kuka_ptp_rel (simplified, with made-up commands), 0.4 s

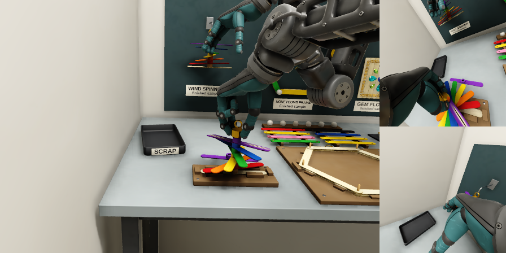R joints 11 -8 -19 136 -31 -110 53, 466 -158 268, 29 26 -92, 67 -74 0, 96, tips 15 -12 123, 21 106 124, 4 106 125, -13 107 122. L joints 72 50 -96 118 54 -45 28, 451 75 112, -1 0 -100, -63 78 1, 18, tips 15 -31 124, 24 -64 125, 6 -63 125, -10 -43 55. Torso joints 391. Camera 570 639 300, -3 -95 -31, -100 2 3

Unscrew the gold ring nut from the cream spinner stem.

R: PTP_REL {A1 0.09, A2 -0.01, A3 0.04, A4 -0.05, A5 0.02, A6 0.00, A7 -0.02}
L: PTP_REL {A1 -8.98, A2 -8.33, A3 6.74, A4 3.34, A5 -22.29, A6 -31.93, A7 45.11}
L: GRIP(2.4)
